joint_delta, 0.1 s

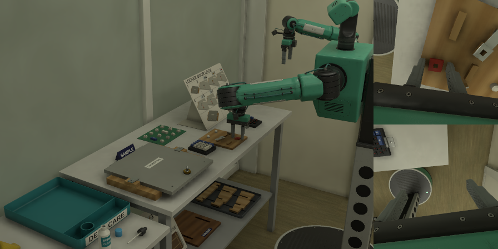R joints 97 82 -78 121 -80 105 -140, 434 -430 1187, 0 1 -100, 0 -100 -1, 110. L joints 81 27 -107 103 -103 71 -9, 519 73 888, 0 0 -100, 100 4 0, 39. Torso joints 723. Base. Camera -286 2186 1887, 43 -82 -38, -89 -46 0

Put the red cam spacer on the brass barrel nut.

L496499499497496497499500 B500500500
